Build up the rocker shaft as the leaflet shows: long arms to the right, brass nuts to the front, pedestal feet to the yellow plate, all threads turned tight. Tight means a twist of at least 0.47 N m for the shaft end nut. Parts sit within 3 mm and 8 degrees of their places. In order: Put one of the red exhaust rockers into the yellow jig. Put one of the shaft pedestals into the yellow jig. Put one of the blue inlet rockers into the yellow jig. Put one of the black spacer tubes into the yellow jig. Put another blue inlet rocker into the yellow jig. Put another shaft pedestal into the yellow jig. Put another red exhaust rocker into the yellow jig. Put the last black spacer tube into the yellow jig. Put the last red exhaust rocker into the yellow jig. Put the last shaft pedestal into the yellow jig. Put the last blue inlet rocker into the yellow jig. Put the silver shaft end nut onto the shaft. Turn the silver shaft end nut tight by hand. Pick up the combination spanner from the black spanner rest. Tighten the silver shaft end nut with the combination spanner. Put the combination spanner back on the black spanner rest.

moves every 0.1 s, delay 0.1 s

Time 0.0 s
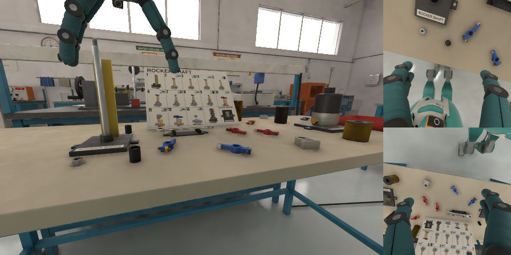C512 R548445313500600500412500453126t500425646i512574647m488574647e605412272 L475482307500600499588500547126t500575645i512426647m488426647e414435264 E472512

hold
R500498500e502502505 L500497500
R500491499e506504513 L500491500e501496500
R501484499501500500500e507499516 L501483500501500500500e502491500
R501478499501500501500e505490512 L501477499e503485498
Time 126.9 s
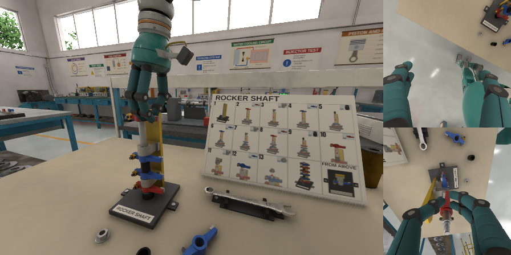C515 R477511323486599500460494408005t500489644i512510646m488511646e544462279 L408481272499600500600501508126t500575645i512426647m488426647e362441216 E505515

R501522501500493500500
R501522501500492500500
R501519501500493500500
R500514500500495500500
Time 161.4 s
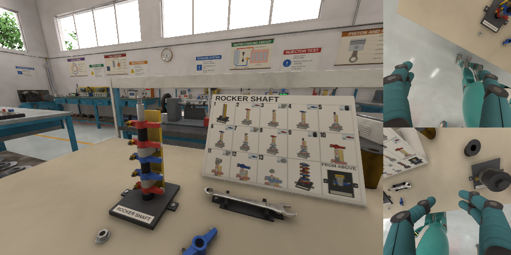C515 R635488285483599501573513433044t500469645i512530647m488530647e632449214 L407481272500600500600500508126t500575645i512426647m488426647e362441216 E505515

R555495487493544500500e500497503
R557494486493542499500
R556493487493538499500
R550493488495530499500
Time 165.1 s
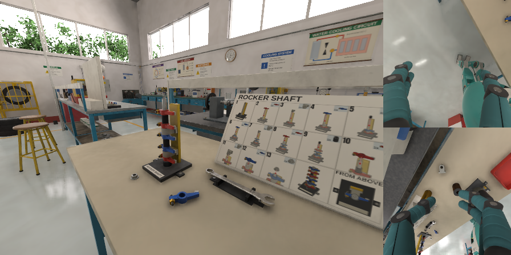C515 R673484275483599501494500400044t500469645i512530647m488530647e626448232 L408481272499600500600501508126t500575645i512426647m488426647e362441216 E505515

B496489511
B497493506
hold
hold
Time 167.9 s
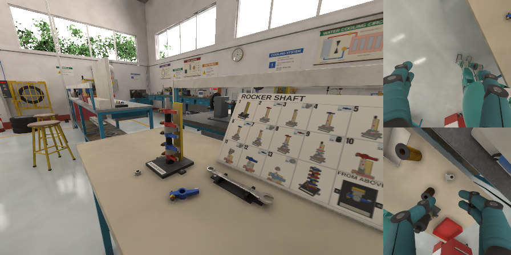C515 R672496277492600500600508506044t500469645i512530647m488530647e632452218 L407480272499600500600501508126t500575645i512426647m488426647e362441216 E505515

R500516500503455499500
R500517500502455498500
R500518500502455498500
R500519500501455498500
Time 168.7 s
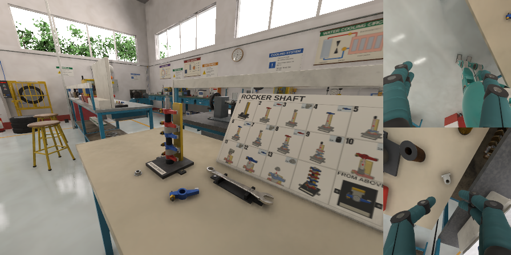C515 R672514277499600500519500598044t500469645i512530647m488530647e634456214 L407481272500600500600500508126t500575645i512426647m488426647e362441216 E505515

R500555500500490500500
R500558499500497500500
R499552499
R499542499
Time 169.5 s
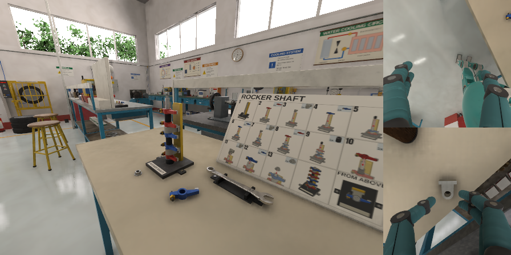C515 R672549277500600499506501600044t500469645i512530647m488530647e635467217 L407481272500600500600501508126t500575645i512426647m488426647e362441216 E505515

R500500500
hold
R500501500
R501504500
R501510500500501500500
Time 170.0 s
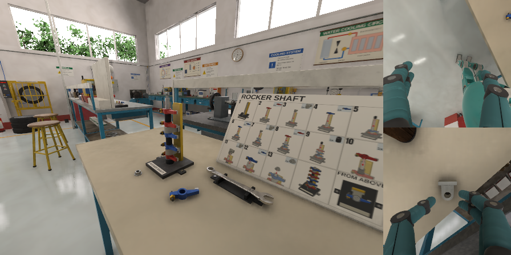C515 R672550277500600500506500600044t500469645i512530647m488530647e635468218 L407481272499600500600501508126t500575645i512426647m488426647e362441216 E505515

R501515500500503500500
R501518499501503500500
R500517499501502500500
R500514500500501500500
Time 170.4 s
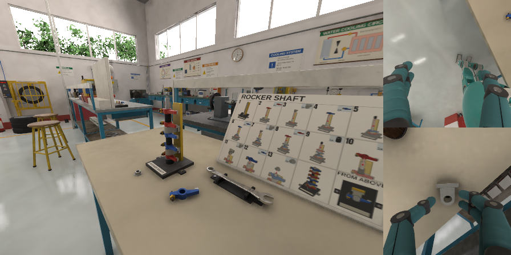C515 R672557277500600500509500600044t500469645i512530647m488530647e635471219 L408481272499600500600501508126t500575645i512426647m488426647e362441216 E505515

R500510501
R500506500
hold
R500501500
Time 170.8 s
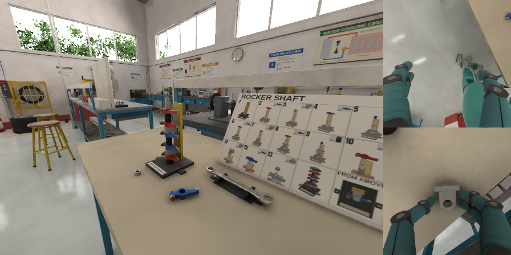C515 R672560277500600500510500600044t500469645i512530647m488530647e634473220 L407481272499600500600501508126t500575645i512426647m488426647e362441216 E505515

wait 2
Rt500504500i500496500m500495500
Rt500505500i500495500
Rt500505500m500494500
Rt500505500i500495500m500494500
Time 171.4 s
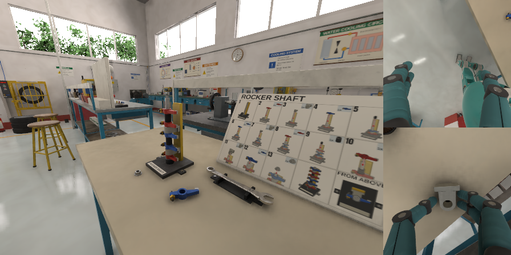C515 R672560277500600500510500600036t500473645i512526647m488526647e634474220 L407481272499600500600501508126t500575645i512426647m488426647e362441216 E505515

Rt500505500i500495500m500494500
Rt500505500i500495500m500494500
Rt500505500i500495500m500494500
Rt500501500i500499500m500499500
Rt500509497i500494498m500493497
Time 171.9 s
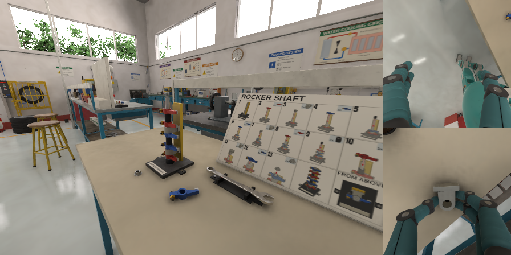C515 R672560277500600500510500600026t500477646i512522647m488520647e634474220 L407481272499600500600501508126t500575645i512426647m488426647e362441216 E505515

Rt500517493i500488496m500487495
Rt500522490i500484494m500483493
R500497500t500521491
R500493500i500483494m500483493
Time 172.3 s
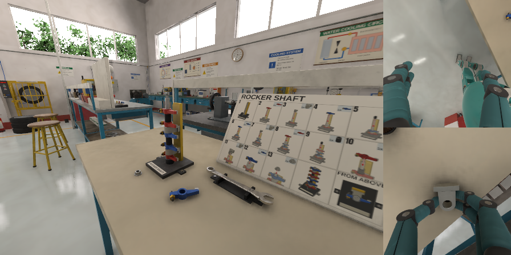C515 R672560277500600500510500600023t500480645i512521646m488519646e634473220 L408481272499600500600501508126t500575645i512426647m488426647e362441216 E505515

R500489500m500483494
R500487500
R500487500
R500489500
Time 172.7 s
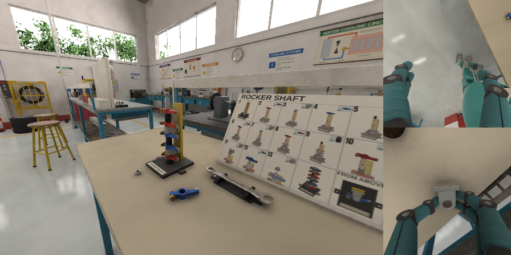C515 R672555277500600500510500600023t500480645i512521646m488519646e635471218 L407481272499600500600501508126t500575645i512426647m488426647e362441216 E505515

R500493500
hold
hold
hold
R494496500500501500500
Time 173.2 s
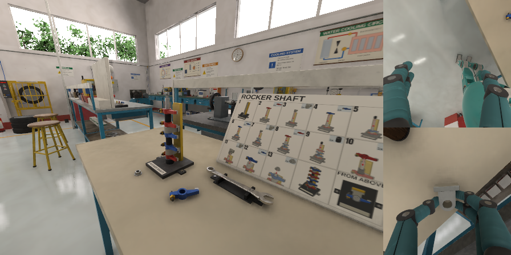C515 R672553277500600500510500600023t500480645i512521646m488519646e635470218 L408481272499600500600501508126t500575645i512426647m488426647e362441216 E505515

R487491500500502500500
R476482500500504500500
R466475499500507500500
R458474499500509500500
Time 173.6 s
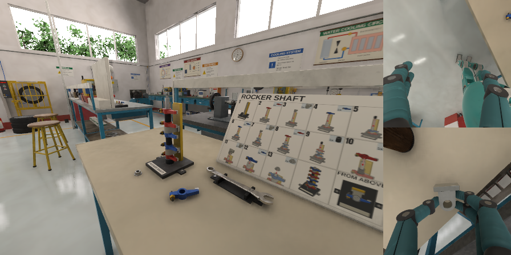C515 R664548277500600500514500599023t500480645i512521646m488519646e635462212 L408481272499600500600501508126t500575645i512426647m488426647e362441216 E505515

R454476500500510500500
R449482499500512501500
R443486499501514501500
R440491499500516500500
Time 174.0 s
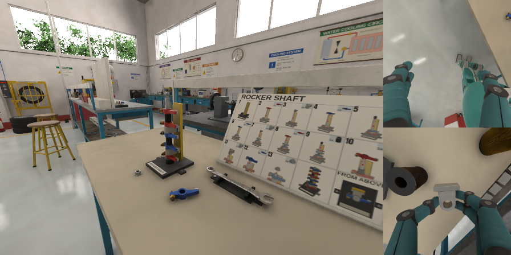C515 R643539276500600500530500595023t500480645i512521646m488519646e635455206 L408481272499600500600501508126t500575645i512426647m488426647e362441216 E505515

R439494499500517501500
R437497500500518501500e499498507
R436499499500519501500
R436500499500518501500
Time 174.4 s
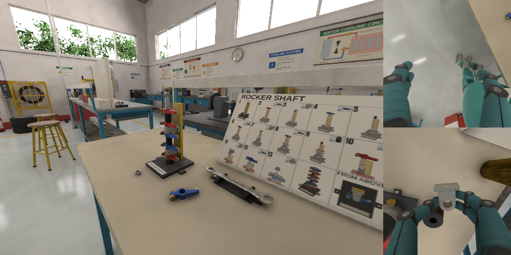C515 R616536276500600500554500584023t500480645i512521646m488519646e635454209 L408481272499600500600501508126t500575645i512426647m488426647e362441216 E505515

R437502498500518501500
R439505499500518501500
R441508499500517500500
R444514499500515500500e491521538
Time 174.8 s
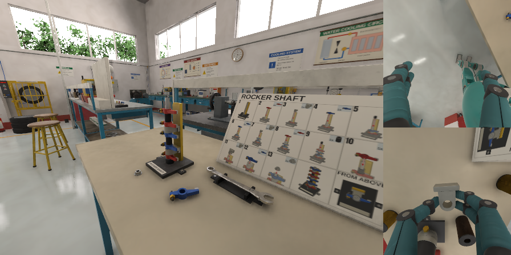C515 R589538275500600500574500567023t500480645i512521646m488519646e633461222 L407480272499600500600501508126t500575645i512426647m488426647e362441216 E505515

R448519499501513501500e487523538
R453525498501512501500e485528536
R458530498500511501500e483531534
R464530498500509501500
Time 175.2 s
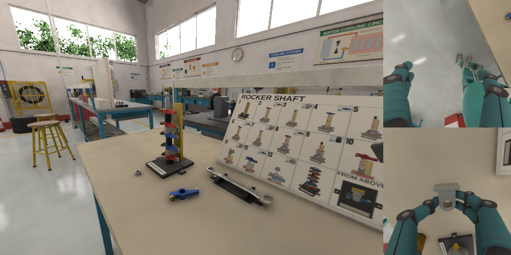C515 R567548274500600500585500552023t500480645i512521646m488519646e627473238 L408481272499600500600501508126t500575645i512426647m488426647e362441216 E505515

R471526499500507501500
R480518499500504500500
R488511499500502500500
R494505500
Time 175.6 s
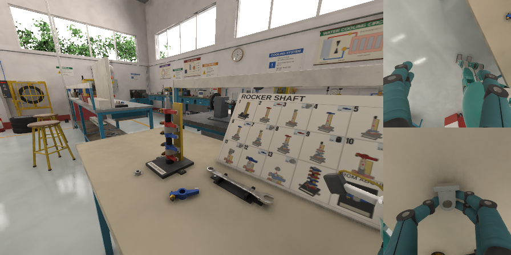C515 R556558274500600500590500544023t500480645i512521646m488519646e621482245 L408481272499600500600501508126t500575645i512426647m488426647e362441216 E505515

hold
hold
hold
B502502501
B506507503
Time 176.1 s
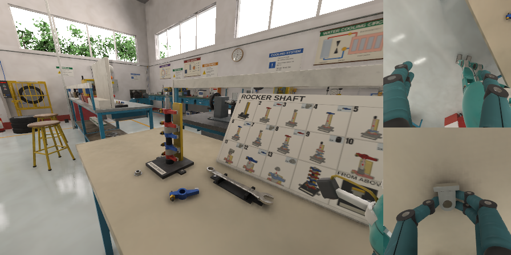C515 R555559274500600500590500544023t500480645i512521646m488519646e621483246 L407481272499600500600501508126t500575645i512426647m488426647e362441216 E505515

B512514507
B518520511
B524526514
B527531516
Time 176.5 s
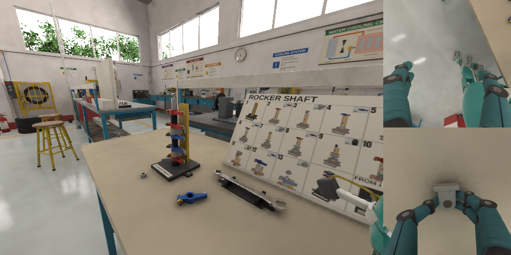C515 R555559274500600500590500544023t500480645i512521646m488519646e619483248 L408481272499600500600501508126t500575645i512426647m488426647e360441217 E505515

B529533517
B530534518
B530533518
B528531516
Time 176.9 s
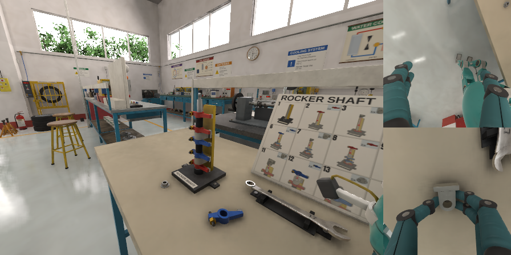C515 R555559274500600500590500544023t500480645i512521646m488519646e619483248 L407481272499600500600501508126t500575645i512426647m488426647e360441217 E505515

B524527514
B519522511
R501499499501500500500 B514515508
B508508505
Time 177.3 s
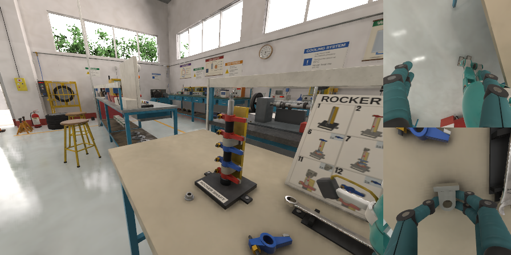C515 R555559274500600500590500544023t500480645i512521646m488519646e621482246 L407481272500600500600500508126t500575645i512426647m488426647e362441216 E505515

R502500499
hold
hold
hold
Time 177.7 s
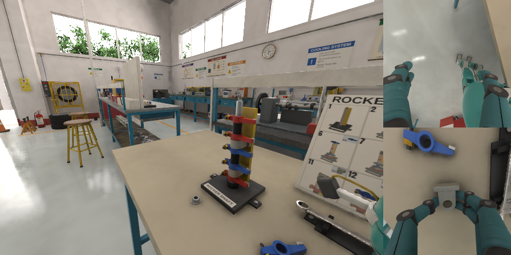C515 R555559274500600500590500544023t500480645i512521646m488519646e621483245 L408481272499600500600501508126t500575645i512426647m488426647e362441216 E505515

hold
hold
hold
hold
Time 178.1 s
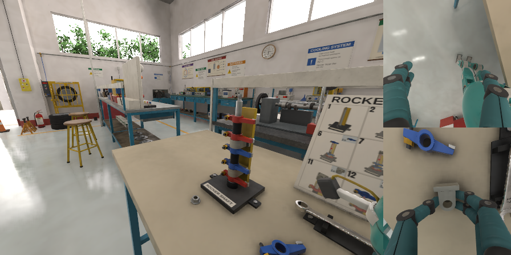C515 R555559274500600500590500544023t500480645i512521646m488519646e621483245 L407481272500600500600501508126t500575645i512426647m488426647e362441216 E505515

R500500500
R499502500
R499503500
R500503499
